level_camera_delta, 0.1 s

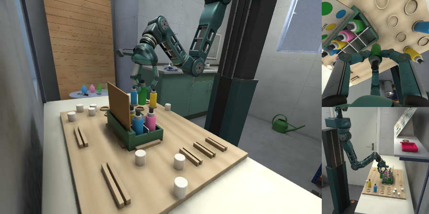R -62 142 579, -3 100 -5, 53 6 85, 27, tips 0 -22 152, 19 11 152, -19 11 152. Base. Camera 1158, 3 35 94, 100 -8 0

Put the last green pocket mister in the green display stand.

R510491449500486500485t500520490i474485484m526485484
